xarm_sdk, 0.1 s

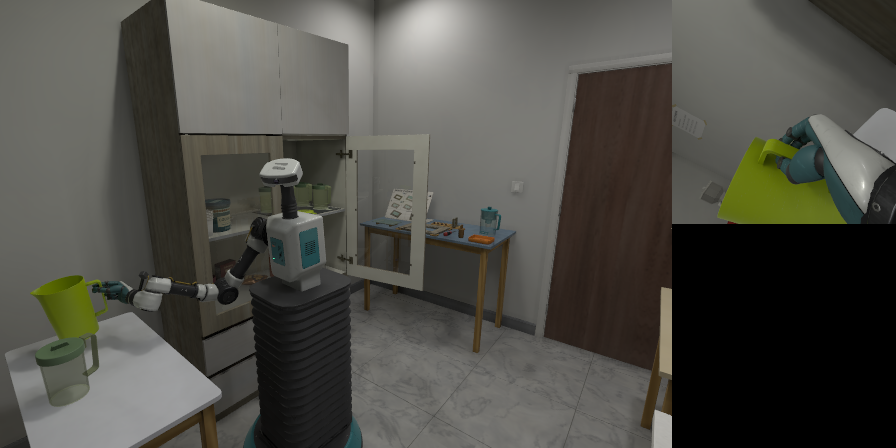R 640 -448 1016, 93 -34 16, -35 -94 0, 0, tips 16 45 121, 24 55 124, 5 46 122, -10 43 56, -22 41 51. Base. Camera 848 1122 1558, -68 -70 -23, -72 70 -1
arm.set_servo_cartesian([640.4, -448.4, 1015.7, 1.5, -80.9, 158.3])
arm.set_gripper_position(0)
arm.move_thumb(16.2, 45.1, 121.4)
arm.move_index(23.6, 55.1, 124.0)
arm.move_middle(5.3, 46.3, 121.8)
arm.move_ring(-10.3, 42.7, 56.0)
arm.move_little(-21.9, 41.3, 50.9)
base.move(0.0, 0.0, 0.0)

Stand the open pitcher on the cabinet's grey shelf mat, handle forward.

arm.set_servo_cartesian([630.5, -422.9, 1064.7, 1.2, -79.9, 161.7])
arm.set_gripper_position(1)
arm.move_thumb(17.7, 68.7, 109.8)
arm.move_index(19.9, 37.6, 116.1)
arm.move_middle(5.2, 36.2, 116.1)
arm.move_ring(-10.2, 43.2, 55.3)
arm.move_little(-21.5, 41.3, 50.8)
